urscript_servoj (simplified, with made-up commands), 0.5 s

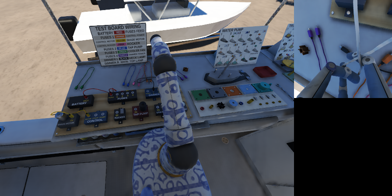R joints -6 55 -15 52 -8 78 -76, 652 -94 67, -10 -34 -94, 26 90 -35, 28, tips 0 28 102, 17 10 147, -17 9 147. Torso joints 535. Base. Head -8 55. Camera 12 141 649, 57 -8 -82, -14 -99 0
servoj([-0.1003, 0.9647, -0.2642, 0.9125, -0.1372, 1.3614, -1.3199])
rq_move(204)
set_thumb([0.000, 0.028, 0.102])
set_index([0.017, 0.010, 0.147])
set_middle([-0.017, 0.009, 0.147])
set_torso([0.535])
set_base([0.000, 0.000, 0.0000])
set_head([-0.1407, 0.9576])

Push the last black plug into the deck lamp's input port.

servoj([-0.1180, 0.9824, -0.2777, 0.9579, -0.1616, 1.3117, -1.2967])
set_index([0.017, 0.009, 0.147])
set_middle([-0.016, 0.010, 0.146])
set_base([0.000, 0.000, -0.0001])
set_head([-0.1409, 0.9548])
